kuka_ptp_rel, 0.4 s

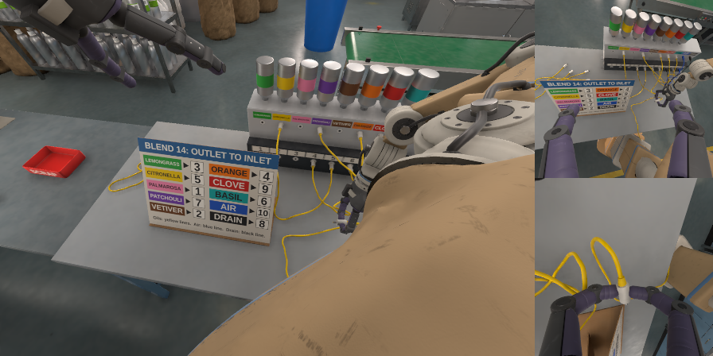R joints 59 100 -108 127 -41 -3 -17, 115 -397 126, -3 34 -94, -55 78 30, 10, tips 0 -14 130, 0 13 130. L joints 139 -10 -105 69 -36 43 -120, 365 -166 554, 11 -57 -82, -83 -51 25, 126, tips 0 75 146, 0 -74 147. Torso joints 657. Base. Head -45 52. Camera 66 -57 699, 43 -43 -79, -71 -71 0

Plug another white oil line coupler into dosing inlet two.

R: PTP_REL {A1 1.92, A2 -2.49, A3 2.57, A4 -8.54, A5 4.39, A6 5.82, A7 24.70}
R: GRIP(0.0)
R: SET_thumb({thumb_x 0.0, thumb_y 5.1, thumb_z -3.1})
R: SET_index({index_x 0.0, index_y -6.1, index_z -5.1})
L: PTP_REL {A1 0.18, A2 0.00, A3 0.03, A4 -0.18, A5 -0.05, A6 0.27, A7 0.00}
SET_torso({t1 -1.6})
